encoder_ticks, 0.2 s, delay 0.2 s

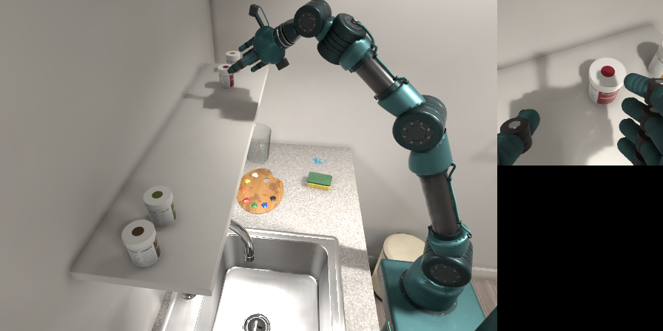R joints 22 20 41 -1 64 91, 662 -248 1464, 76 -29 -58, -36 -93 0, 73, tips 0 -47 145, 35 45 146, 12 45 147, -12 44 147, -35 45 147. Camera 498 655 1823, 13 -77 -63, -99 -15 -3
2293,2274,2518,2032,2778,3084,73,0,-47,145,35,45,146,12,45,147,-12,44,147,-35,45,147

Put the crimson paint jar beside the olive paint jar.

2322,2307,2463,2047,2796,3070,73,0,-47,145,35,44,147,12,45,147,-12,45,147,-35,44,147
